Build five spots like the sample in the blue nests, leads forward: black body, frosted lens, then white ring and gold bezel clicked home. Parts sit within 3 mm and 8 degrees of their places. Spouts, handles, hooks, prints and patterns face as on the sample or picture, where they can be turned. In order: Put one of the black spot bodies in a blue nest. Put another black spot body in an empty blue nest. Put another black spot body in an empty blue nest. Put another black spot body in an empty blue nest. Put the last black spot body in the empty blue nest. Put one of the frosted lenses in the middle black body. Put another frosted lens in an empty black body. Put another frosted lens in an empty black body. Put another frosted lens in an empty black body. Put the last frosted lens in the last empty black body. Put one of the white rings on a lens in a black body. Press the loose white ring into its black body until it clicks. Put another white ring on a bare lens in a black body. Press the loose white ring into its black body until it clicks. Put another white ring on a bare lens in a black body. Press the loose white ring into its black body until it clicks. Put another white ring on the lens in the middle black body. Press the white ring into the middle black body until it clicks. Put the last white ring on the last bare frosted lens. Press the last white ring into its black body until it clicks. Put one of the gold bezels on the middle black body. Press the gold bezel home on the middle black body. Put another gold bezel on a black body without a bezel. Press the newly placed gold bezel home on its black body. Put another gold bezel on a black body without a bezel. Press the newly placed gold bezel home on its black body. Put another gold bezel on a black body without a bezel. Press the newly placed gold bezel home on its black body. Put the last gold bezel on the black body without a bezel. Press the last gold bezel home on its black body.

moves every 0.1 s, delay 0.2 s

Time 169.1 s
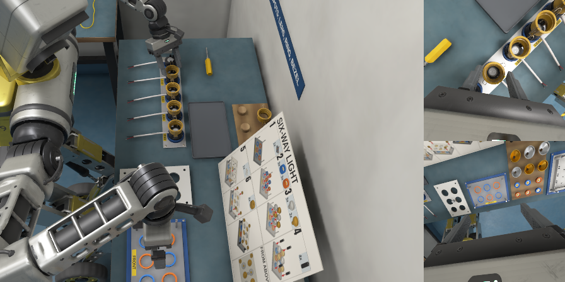C556 R492697321500600500512500401110e431659287 L488756493524593471422500437054e411688541

hold
hold
L500500500500500500482
hold
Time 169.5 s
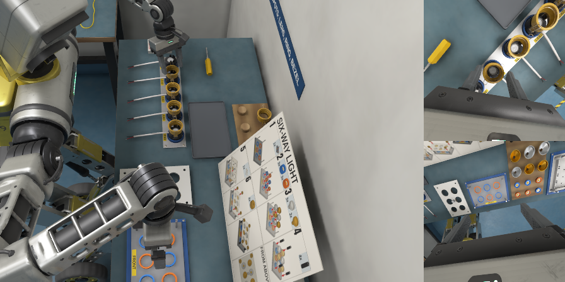C556 R492697321500600500512500401110e431659287 L488754493516596478420500440054e417688540

hold
L500503500
L500506500
L500507500
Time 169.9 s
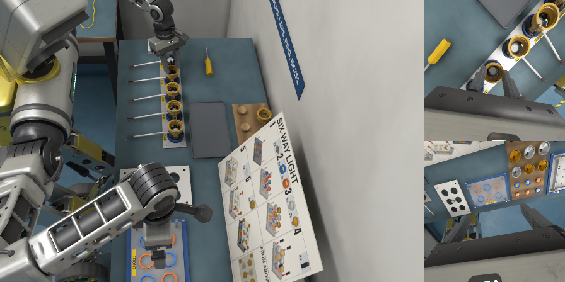C556 R492697321500600500512500401110e431659287 L488754493516596478420500440036e417688540

L499508500
L499511500
L498513499
L498515499
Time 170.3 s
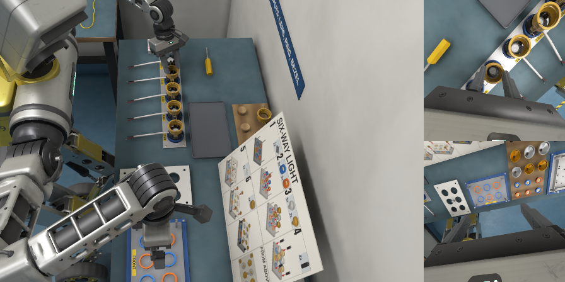C556 R491697321500600500512500401110e431659287 L488755493517596478420501440036e417688540

L498517500
L498518500
hold
hold
L499501500
